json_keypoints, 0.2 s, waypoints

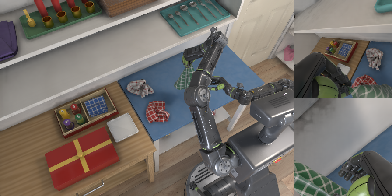R 469 -53 1033, 54 81 -25, 83 -55 0, 35, tips 15 22 124, 21 71 125, 4 72 125, -13 72 122, -28 74 110. L 540 58 1216, 4 6 -100, -58 -81 -8, 0, tips 14 -40 125, 23 -51 126, 4 -50 126, -13 -47 121, -27 -49 109. Base. Camera -128 622 2206, 49 -23 -84, -47 -88 -4
{"right": {"points": [404.8, -150.3, 1063.0, 446.4, -38.3, 1033.4, 492.0, -68.6, 1033.3], "thumb": [14.9, 21.9, 124.3], "index": [21.2, 71.3, 125.1], "middle": [4.1, 71.8, 125.4], "ring": [-12.8, 71.9, 121.8], "little": [-27.5, 74.2, 109.7]}, "left": {"points": [534.2, 49.9, 1335.2, 533.8, 49.4, 1214.7, 545.3, 65.7, 1216.3], "thumb": [14.1, -40.0, 125.1], "index": [22.6, -51.2, 125.9], "middle": [4.3, -50.4, 125.6], "ring": [-12.8, -46.7, 121.2], "little": [-27.2, -49.0, 109.3]}, "base": [0.0, 0.0, 0.000]}

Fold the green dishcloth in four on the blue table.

{"right": {"points": [413.4, -142.0, 1059.0, 449.8, -28.4, 1030.5, 493.7, -53.8, 1030.2], "thumb": [14.9, 22.9, 124.3], "index": [21.2, 72.3, 125.1], "middle": [4.1, 70.8, 125.4], "ring": [-12.8, 71.1, 121.8]}, "left": {"points": [534.2, 49.9, 1335.2, 533.8, 49.4, 1214.8, 545.3, 65.7, 1216.3], "thumb": [16.2, -55.7, 119.7], "index": [20.5, -41.1, 122.0], "middle": [4.6, -46.4, 123.6], "ring": [-12.7, -46.5, 121.1], "little": [-27.1, -49.0, 109.3]}, "base": [0.0, 0.2, 0.000]}
